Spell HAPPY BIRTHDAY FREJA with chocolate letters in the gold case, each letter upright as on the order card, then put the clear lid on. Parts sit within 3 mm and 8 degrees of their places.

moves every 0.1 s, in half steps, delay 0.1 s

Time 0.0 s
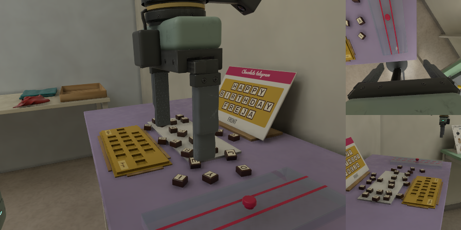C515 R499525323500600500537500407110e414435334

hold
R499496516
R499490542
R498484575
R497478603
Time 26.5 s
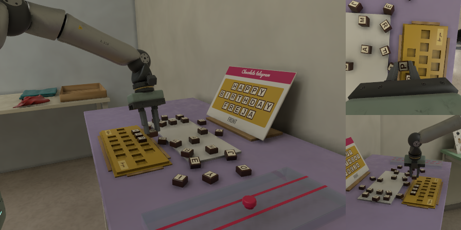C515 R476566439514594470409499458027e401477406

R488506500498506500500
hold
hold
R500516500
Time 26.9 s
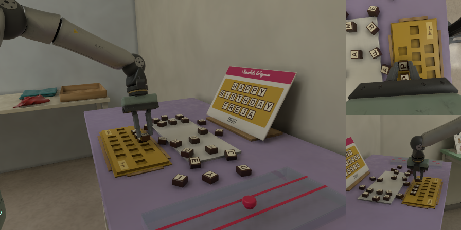C515 R474567439513594468407500463027e400477407

R500532500
R500534500
R500524500e496516510
R500512498
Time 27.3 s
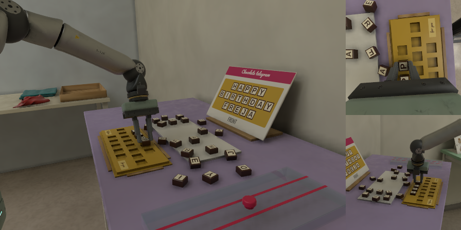C515 R474573439512594468407500463027e401481408

R500506500
hold
hold
R500500500500498500510
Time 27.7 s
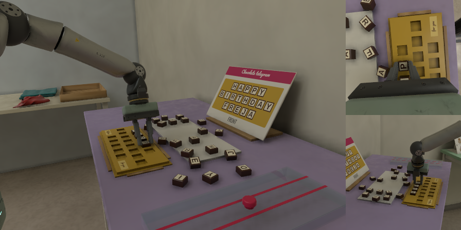C515 R474574439513594468407500463027e400481409

R500500500500498500509
hold
hold
R500490500
R500472500
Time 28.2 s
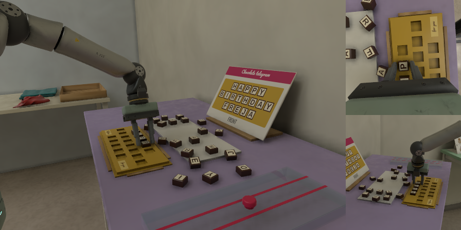C515 R474574439513594468407500462036e400481408

R513462506504504499500
R538468516512512498500
R569478526525520496500
R597484537536526494500
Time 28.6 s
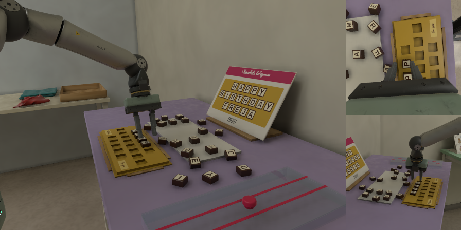C515 R479567441512596474405503468036e406478406

R612488545541530495500
R618494546543534497500
R620496546543534499500
R620500548542534501500
